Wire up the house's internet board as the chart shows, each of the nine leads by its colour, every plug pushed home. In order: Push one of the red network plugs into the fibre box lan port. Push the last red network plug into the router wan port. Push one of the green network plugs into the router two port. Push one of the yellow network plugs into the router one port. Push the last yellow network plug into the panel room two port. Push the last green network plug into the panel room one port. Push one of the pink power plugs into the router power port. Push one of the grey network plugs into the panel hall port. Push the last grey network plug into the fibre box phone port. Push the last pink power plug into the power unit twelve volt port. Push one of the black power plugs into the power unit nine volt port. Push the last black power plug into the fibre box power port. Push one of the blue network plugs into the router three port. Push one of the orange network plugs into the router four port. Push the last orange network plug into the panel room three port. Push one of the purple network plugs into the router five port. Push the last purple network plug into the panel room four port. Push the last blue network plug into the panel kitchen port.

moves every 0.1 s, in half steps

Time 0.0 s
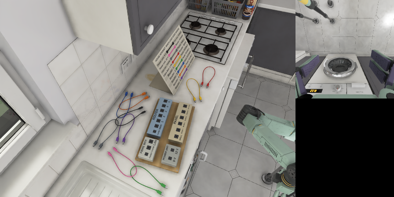C552 R635780326500600500454500411120e618749410

hold
R500494500
R500480500e500480500
R500464500e500462500
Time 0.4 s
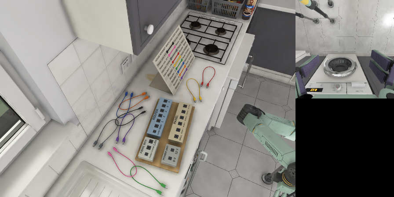C552 R635777326501600500454500411120e618747410

R500454500e500454500
R500456500e500458500
R500464500e500462500
R500484500e499480502
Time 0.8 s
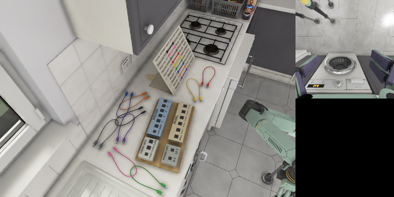C552 R635768326500600500454500411120e618738410

R500496500
hold
hold
hold
R495496526500520496500
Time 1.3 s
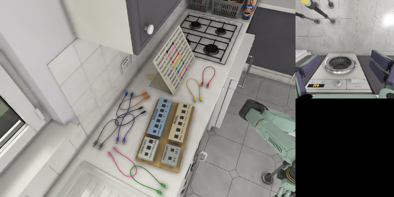C552 R635768326500600500454500411120e618737410

R489490558500544489500
R485484593501570481500
R483482615500588477500
R481480632501600473500
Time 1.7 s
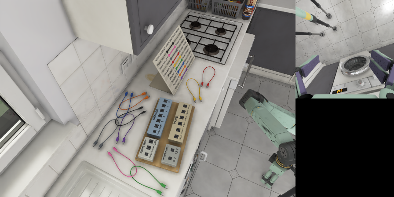C552 R633766344511599496419507442120e624737430

R482478636501600473460
R484478637503602474460
R486478638503600474460
R486478638501600473460
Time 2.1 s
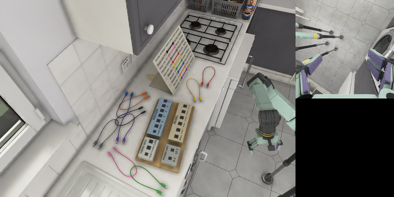C552 R629761373523596483404525511106e645739460

R486478636501600473460
R489480634501598475460
R491480635500598477460
R492478638498602476460
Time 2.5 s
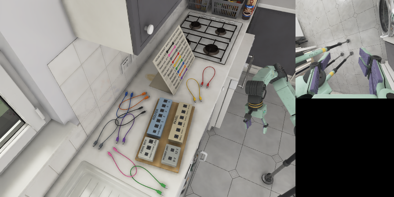C552 R627757402522591465442541571070e674740478

R493478634498600476460
R495480637498602476466e634480513
R498480640499602478500e626474499
R501480637499600478500e611470488
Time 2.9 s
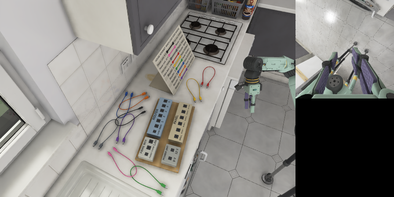C552 R626752430505587452511548587033e702737481

R500478639498602478500
R501478637498604478500
R501478637498604478500e556478480
R502478633498600478500e530500494
